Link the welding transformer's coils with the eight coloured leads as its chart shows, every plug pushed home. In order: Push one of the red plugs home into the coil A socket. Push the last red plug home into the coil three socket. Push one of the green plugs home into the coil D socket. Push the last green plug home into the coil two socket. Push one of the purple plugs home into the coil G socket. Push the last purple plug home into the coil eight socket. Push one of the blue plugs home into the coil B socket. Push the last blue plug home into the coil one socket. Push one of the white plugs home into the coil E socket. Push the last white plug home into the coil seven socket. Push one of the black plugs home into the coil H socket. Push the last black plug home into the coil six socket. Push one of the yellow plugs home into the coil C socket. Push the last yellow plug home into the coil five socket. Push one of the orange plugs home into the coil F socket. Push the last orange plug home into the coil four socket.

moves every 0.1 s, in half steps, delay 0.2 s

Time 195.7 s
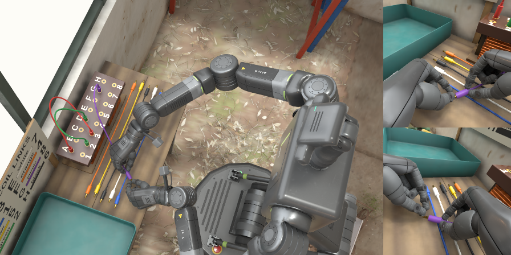C570 R480873343507592462417484447000t515539624i516555626m506544567r490541560l479540555e562825418 L486871330467574558587500549000t516463625i516442625m507457572r490460563l479460556e542844237

R531442544514480523500e522468557 L511476491499506501500
R534448570514478526500e536472567 L505486510496516504500l500500501
R535450590516476527500t501507498i501493498m500500499r500501499l500500499 L500490524492528506500
R536452591516476527500i501492498r500501498l500501498 L500492533491534508500l500499501
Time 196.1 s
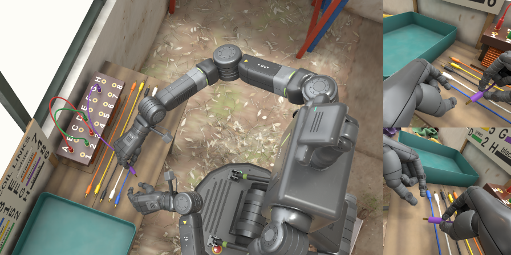C570 R484863349498595470426478436000t515539624i516555626m506544567r490541560l479540555e566820428 L489865326468574559588501547008t515469624i516437625m507457574r490460566l479462558e541841233

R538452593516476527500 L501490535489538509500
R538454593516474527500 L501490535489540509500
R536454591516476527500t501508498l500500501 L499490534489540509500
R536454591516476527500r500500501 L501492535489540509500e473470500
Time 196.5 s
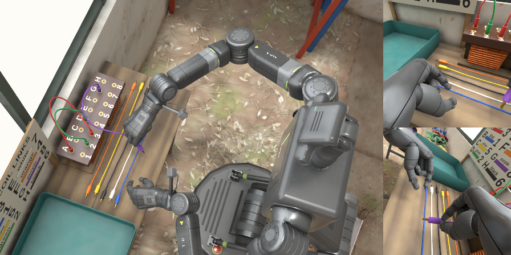C570 R490854367483596479443473423000t515538624i516555626m506544566r490542559l478541553e577816441 L489864332478577560597508525008t515469624i516437625m507457574r490460566l478461559e538837232

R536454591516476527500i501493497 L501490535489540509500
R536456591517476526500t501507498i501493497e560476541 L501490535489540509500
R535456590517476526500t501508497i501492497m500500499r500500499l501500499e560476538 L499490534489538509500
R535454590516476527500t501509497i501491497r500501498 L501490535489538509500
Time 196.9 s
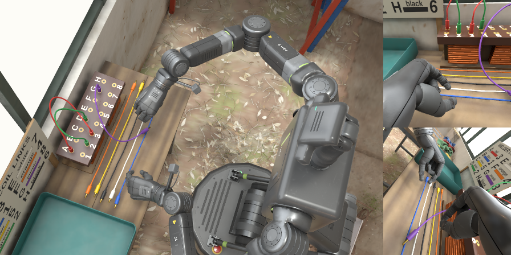C570 R497845386467593485462473412000t515541624i517552625m506544566r490542559l478541554e590812450 L489863339490581558599515497008t515469624i516437625m507457574r490460566l478461559e533831233

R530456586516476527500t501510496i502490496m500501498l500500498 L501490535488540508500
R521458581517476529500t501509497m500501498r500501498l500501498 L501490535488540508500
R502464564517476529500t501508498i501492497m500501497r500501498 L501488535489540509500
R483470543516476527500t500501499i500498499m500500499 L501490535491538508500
